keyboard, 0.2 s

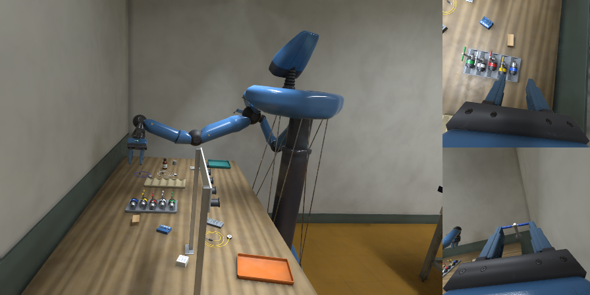R 170 225 2154, -96 -25 -9, -11 5 99, 53. L -403 443 1228, 6 87 -50, -99 0 -13, 44. Base. Camera 664, 2 25 97, 100 -10 0

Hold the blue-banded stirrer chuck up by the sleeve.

R> f16 x10 L> f16
